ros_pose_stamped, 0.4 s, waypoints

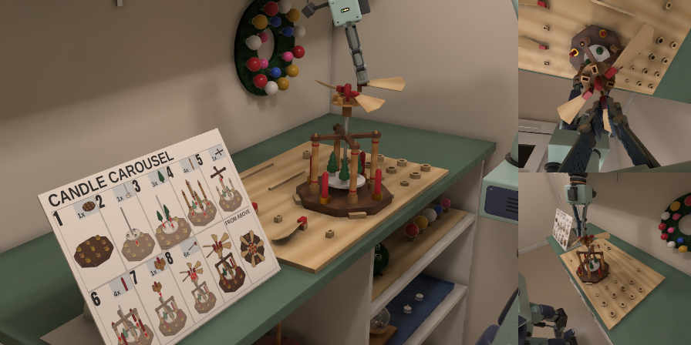R 436 22 316, -25 -14 -96, 49 -87 0, 11. Base. Camera -272 1395 649, 55 -76 -35, -81 -59 0
pose: {position: {x: 0.4361, y: 0.0219, z: 0.3165}, orientation: {x: 0.957, y: 0.251, z: -0.140, w: 0.036}}
gripper: {position: 0.0108}
base: {forward: 0.0000, left: 0.0000, turn_left: 0.000}

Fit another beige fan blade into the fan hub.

pose: {position: {x: 0.4351, y: 0.0226, z: 0.3064}, orientation: {x: 0.956, y: 0.251, z: -0.145, w: 0.035}}
gripper: {position: 0.0000}
base: {forward: -0.0001, left: 0.0000, turn_left: 0.000}
